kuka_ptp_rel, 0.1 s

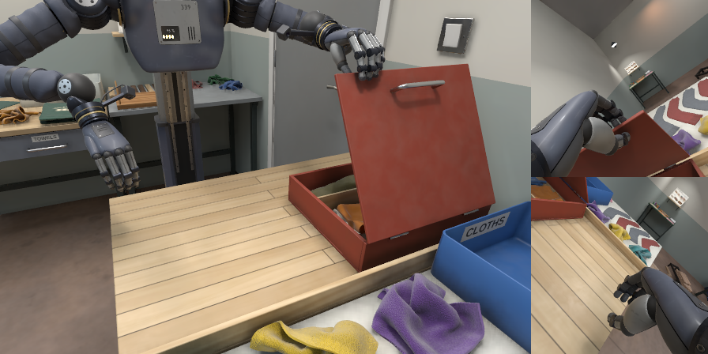R joints 24 64 -50 126 32 -52 47, 448 -209 958, 5 10 -99, 95 31 8, 27, tips 15 26 124, 21 68 126, 4 68 125, -12 69 122, -28 70 109. L joints 52 60 -54 120 9 -58 68, 623 259 1180, 64 0 -77, -77 -1 -64, 15, tips 15 -32 125, 21 -62 126, 4 -62 125, -12 -63 122, -28 -64 109. Torso joints 810. Base. Camera 1165 -195 1304, -81 37 -46, 41 91 1

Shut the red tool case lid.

R: PTP_REL {A1 0.08, A2 0.05, A3 0.03, A4 0.05, A5 0.13, A6 -0.05, A7 -0.03}
R: GRIP(27.4)
L: PTP_REL {A1 -1.76, A2 1.39, A3 -0.62, A4 2.07, A5 -3.23, A6 -0.15, A7 2.66}
L: GRIP(13.3)
